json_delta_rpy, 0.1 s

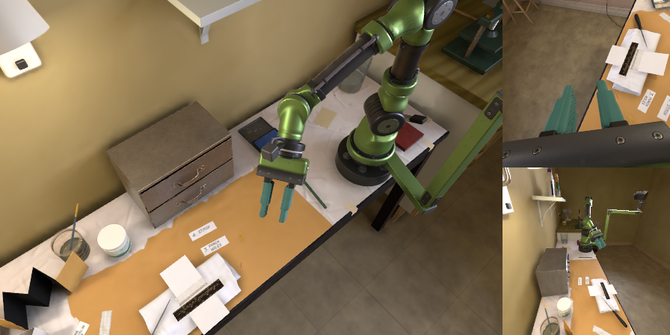R 384 167 236, 44 58 -69, 76 -65 -6, 31. Camera 566 492 921, -22 -53 -82, -93 37 0

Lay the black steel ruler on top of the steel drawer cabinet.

{"arm": {"position": {"x": 17.4, "y": 3.4, "z": -16.9}, "rotation": {"roll": -1.0, "pitch": 0.2, "yaw": -3.7}}}
